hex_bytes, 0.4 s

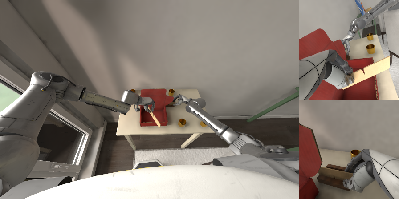R 223 746 528, -57 82 6, 1 -6 100, 19, tips 16 33 134, 25 68 135, 7 69 135, -11 43 71. L 7 656 390, 16 98 -13, -84 7 -53, 0, tips 17 -42 134, 25 -56 136, 7 -57 135, -11 -47 60. Base. Head -6 53. Camera 799, 0 80 60, 100 0 0

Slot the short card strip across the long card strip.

800800800800800800F4581585680080179C80180079B801800800800800800800800800800FFF800800800800800800800800800800800800800800800800800
